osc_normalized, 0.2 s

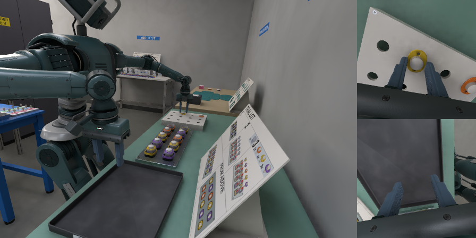R 282 -395 131, 2 11 -99, -98 21 0, 50. L 484 419 55, 0 1 -100, 100 3 0, 32. Base. Camera 468 -856 414, -1 95 -31, 100 3 7

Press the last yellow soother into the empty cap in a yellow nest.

[0.000, 0.000, 0.000, 0.000, 0.000, 0.000, 0.08, 0.000, 0.002, -0.020, 0.000, 0.000, 0.000, 0.78, 0.000, 0.000, 0.000]
